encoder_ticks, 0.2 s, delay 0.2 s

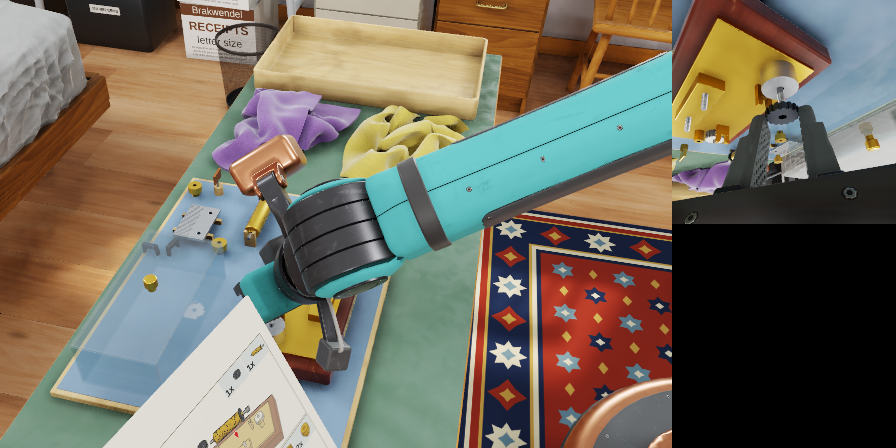R joints -28 2 113 -37 53 80, 679 209 96, 47 -29 -83, 52 85 0, 25. Camera 429 680 662, 27 -71 -65, -93 -37 2
1727,2069,3338,1624,2648,2956,25

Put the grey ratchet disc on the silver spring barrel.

1727,2071,3339,1624,2642,2957,20
